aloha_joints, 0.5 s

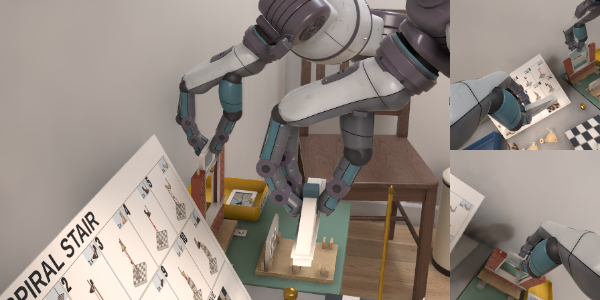R joints 118 39 -70 114 52 -94 69, 768 -68 946, 5 0 -100, 100 -3 5, 1, tips 21 47 153, 33 68 155, 9 68 154. L joints 124 73 -62 139 72 -88 61, 584 256 1018, 7 -1 -100, -100 4 -7, 11, tips 22 -42 153, 34 -73 154, 8 -74 155. Torso joints 275. Camera 555 933 1336, 17 -91 -37, -98 -19 1
[2.160, 1.279, -1.083, 2.428, 1.261, -1.534, 1.070, 0.09, 0.022, -0.042, 0.153, 0.034, -0.073, 0.154, 0.008, -0.074, 0.155, 2.061, 0.675, -1.219, 1.994, 0.899, -1.637, 1.204, 0.01, 0.021, 0.047, 0.153, 0.033, 0.068, 0.155, 0.009, 0.068, 0.154, 0.275]

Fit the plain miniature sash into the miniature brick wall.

[2.161, 1.278, -1.083, 2.427, 1.262, -1.535, 1.070, 0.00, 0.023, -0.056, 0.148, 0.032, -0.066, 0.152, 0.008, -0.066, 0.153, 2.023, 0.688, -1.262, 2.005, 0.850, -1.591, 1.229, 0.00, 0.023, 0.060, 0.149, 0.032, 0.061, 0.152, 0.008, 0.062, 0.151, 0.275]
